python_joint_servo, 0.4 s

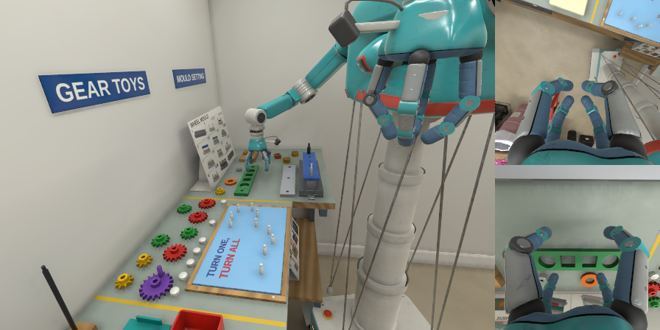R joints 28 41 -45 83 50 -79 4, 425 -316 75, 0 0 -100, 86 51 0, 98, tips 0 -56 123, 56 0 123, 0 55 123, -56 0 123. L joints 32 100 -29 129 -80 84 -2, 314 414 398, 1 0 -100, 72 -70 0, 21, tips 0 18 123, 18 0 123, 0 -17 123, -17 0 123. Torso joints 651. Base. Camera 510 667 477, -3 -93 -37, -100 6 -7
right.servo_j([0.481, 0.714, -0.782, 1.451, 0.868, -1.375, 0.073])
right.gripper.move(0.098)
right.move_thumb(0.000, -0.056, 0.123)
right.move_index(0.056, 0.000, 0.123)
right.move_middle(0.000, 0.055, 0.123)
right.move_ring(-0.056, 0.000, 0.123)
left.servo_j([0.559, 1.751, -0.508, 2.246, -1.398, 1.470, -0.037])
left.gripper.move(0.021)
left.move_thumb(0.000, 0.018, 0.123)
left.move_index(0.018, 0.000, 0.123)
left.move_middle(0.000, -0.017, 0.123)
left.move_ring(-0.017, 0.000, 0.123)
torso.move(0.651)
base.move(0.000, 0.000, 0.000)

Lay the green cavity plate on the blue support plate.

right.servo_j([0.601, 0.612, -0.785, 1.138, 0.895, -1.301, -0.079])
right.move_middle(0.000, 0.056, 0.123)
left.servo_j([0.559, 1.752, -0.508, 2.247, -1.398, 1.470, -0.036])
left.gripper.move(0.022)
left.move_thumb(0.000, 0.018, 0.122)
left.move_middle(0.000, -0.017, 0.122)
left.move_ring(-0.018, 0.000, 0.123)
